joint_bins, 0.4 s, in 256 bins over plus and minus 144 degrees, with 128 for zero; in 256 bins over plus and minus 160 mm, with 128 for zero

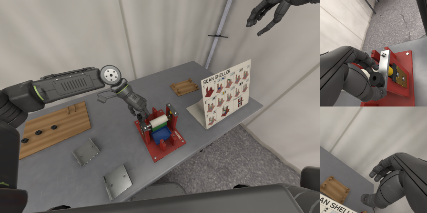R joints 110 71 -69 92 95 -75 4, 531 -361 1227, 28 10 -96, 90 33 29, 35, tips 12 15 104, 18 63 105, 3 63 105, -11 64 102, -23 65 92. L joints 90 40 -93 104 121 -67 -62, 421 60 931, -1 1 -100, 48 88 0, 35, tips 13 -15 104, 20 -63 105, 5 -63 105, -9 -34 52, -18 -33 47. Torso joints 670. Base. Camera 130 -8 1336, 64 -6 -77, -9 -100 0

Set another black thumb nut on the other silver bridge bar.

128 128 128 128 128 128 128 111 128 128 128 128 128 128 128 128 128 128 128 128 128 128 128 131 136 128 131 128 129 133 112 128 128 128 128 128 128 128 128 128 128 129 129 128 128 129 129 128 128 128
